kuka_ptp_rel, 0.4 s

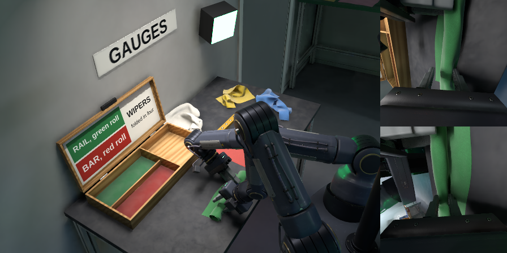R joints -30 92 -54 45 -143 -114 86, 458 -56 27, -78 -7 -62, 62 4 -79, 22. L joints -36 53 -10 129 -129 38 69, 434 70 31, 61 6 -79, -78 -7 -62, 43. Torso joints 494. Base. Camera -66 760 1068, 53 -59 -62, -78 -63 -7

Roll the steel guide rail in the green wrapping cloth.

R: GRIP(15.8)
L: PTP_REL {A1 -0.02, A2 -0.06, A3 -0.01, A4 0.02, A5 0.06, A6 -0.06, A7 -0.06}
L: GRIP(35.7)
